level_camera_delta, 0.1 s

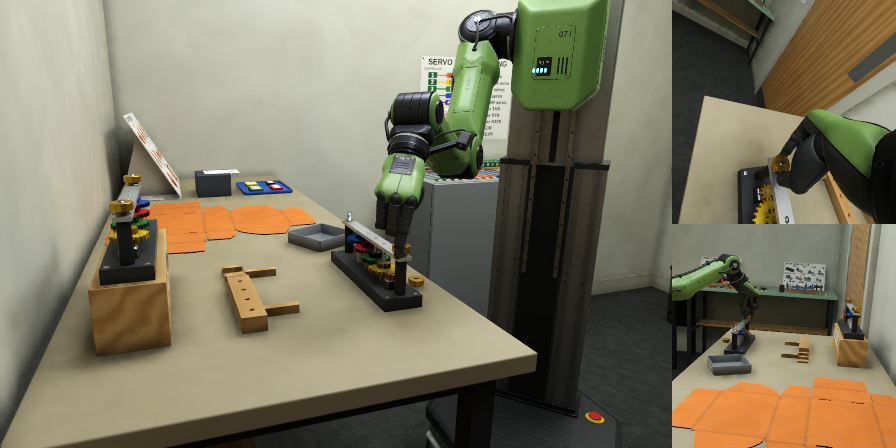R 99 214 713, -8 100 2, -31 -1 -95, 10, tips 8 29 123, 16 61 127, 7 45 62, -10 43 56. Base. Camera 312, 0 24 97, 100 0 0

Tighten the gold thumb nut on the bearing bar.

R502499502497514492490t515534485i508456476m500500500r500500500 B500500500
